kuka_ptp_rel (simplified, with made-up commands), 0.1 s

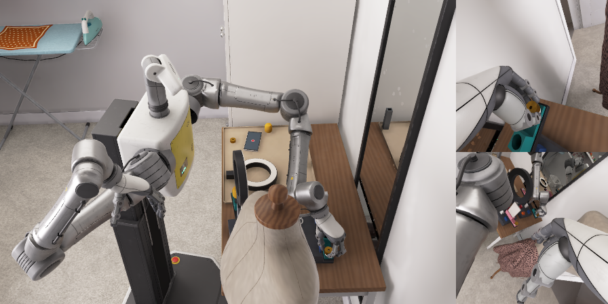R joints 125 146 -66 126 -46 113 158, 129 -427 570, -3 -22 -97, 76 63 -17, 104, tips 9 -10 133, 25 112 135, 7 113 135, -11 113 131. L joints 87 23 -105 91 44 -45 85, 658 -120 152, -2 0 -100, -87 50 2, 21, tips 15 -32 134, 26 -65 136, 7 -72 135, -11 -44 69. Torso joints 795. Base. Camera 588 -1190 1515, -19 73 -65, 98 22 -4

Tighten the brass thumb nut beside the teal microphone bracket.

R: PTP_REL {A1 0.53, A2 0.54, A3 -0.71, A4 0.47, A5 -0.35, A6 -0.04, A7 -0.25}
L: PTP_REL {A1 2.70, A2 -0.60, A3 -4.68, A4 -1.88, A5 5.94, A6 9.87, A7 -9.73}
L: GRIP(5.7)
L: SET_middle({middle_x 0.1, middle_y 0.4, middle_z 0.9})
L: SET_ring({ring_x 0.0, ring_y 0.0, ring_z -1.0})
SET_torso({t1 4.0})
